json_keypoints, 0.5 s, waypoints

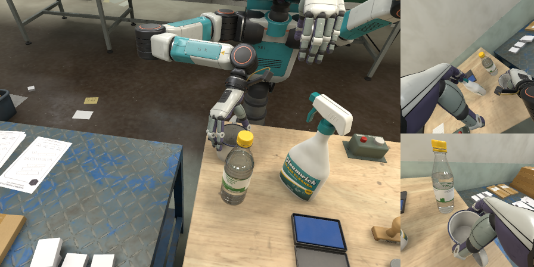R 593 -120 965, 37 34 -87, 68 -74 0, 82, tips 15 0 122, 22 101 120, 4 92 123, -12 93 120, -28 93 103. L 520 -2 1215, 0 0 -100, -100 0 0, 93, tips 15 10 122, 21 -103 119, 4 -105 123, -13 -106 119, -28 -102 98. Camera 1095 -156 1467, -71 -8 -70, -15 99 3
{"right": {"points": [549.2, -161.2, 1068.9, 558.7, -82.9, 965.1, 627.6, -157.8, 964.8], "thumb": [15.2, 0.0, 122.5], "index": [21.5, 101.1, 119.9], "middle": [4.0, 92.4, 122.9], "ring": [-12.4, 92.8, 119.5], "little": [-27.7, 92.9, 102.7]}, "left": {"points": [520.3, -2.4, 1334.9, 463.6, -2.4, 1215.0, 576.7, -2.5, 1214.9], "thumb": [15.0, 9.7, 122.0], "index": [21.2, -103.4, 119.1], "middle": [4.0, -104.9, 122.9], "ring": [-12.5, -105.6, 119.4], "little": [-28.4, -101.5, 98.4]}}

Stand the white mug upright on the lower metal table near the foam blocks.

{"right": {"points": [548.2, -162.4, 1089.3, 562.9, -89.7, 985.6, 621.3, -153.2, 985.3], "thumb": [15.1, 11.0, 123.1], "index": [20.5, 95.1, 121.9], "middle": [4.0, 85.4, 122.9], "ring": [-12.4, 91.8, 119.5], "little": [-27.7, 91.9, 103.7]}, "left": {"points": [520.4, -3.5, 1335.3, 463.7, -3.5, 1215.3, 576.8, -3.6, 1215.2]}}
